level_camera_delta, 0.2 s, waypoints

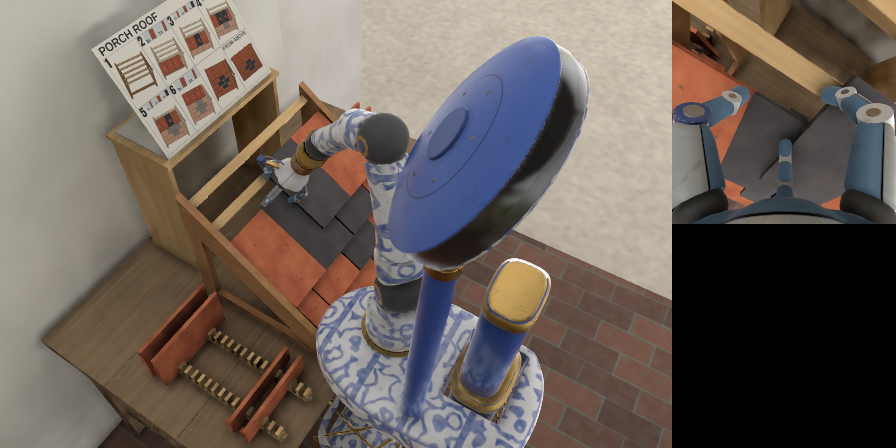R -181 1152 1045, -53 84 14, 46 14 88, 89, tips 0 -52 147, 45 28 146, -45 28 147. Base. Camera 2173, -1 78 63, 100 1 0

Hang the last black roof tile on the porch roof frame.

R511475497500500500477t500511500i490492500m509493500 B500500500
